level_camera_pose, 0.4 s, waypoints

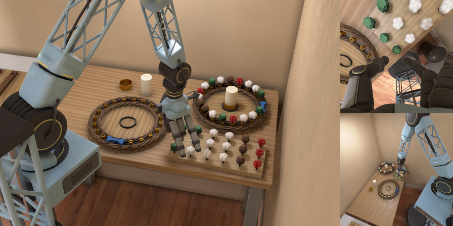R 22 1144 1272, -1 100 0, 47 0 -88, 39, tips 0 -32 176, 30 125 157, 0 30 178, -30 125 157. Base. Camera 1271, 1 64 77, 100 -1 0
R506786568499600500547500412039t500500500i500500500m500500500r500500500 B500500500

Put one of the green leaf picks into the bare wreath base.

R507802569
